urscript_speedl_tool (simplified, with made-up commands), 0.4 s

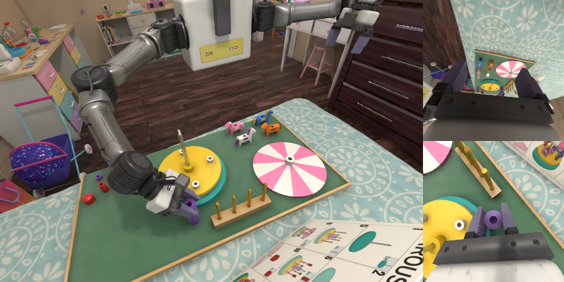R -95 448 241, 66 75 -9, -15 1 -99, 30. L 440 252 712, -22 97 -9, 40 0 -92, 94. Base. Camera 542, -6 68 73, 100 9 0

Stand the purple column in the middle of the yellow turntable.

right: speedl(in_tool([0.024, -0.024, -0.165, 0.00, 0.00, 0.00]), a=5)
right: rq_move(203)
left: speedl(in_tool([0.000, 0.000, 0.000, 0.00, 0.00, 0.00]), a=5)
left: rq_move(0)
set_base([0.000, 0.000, 0.000])
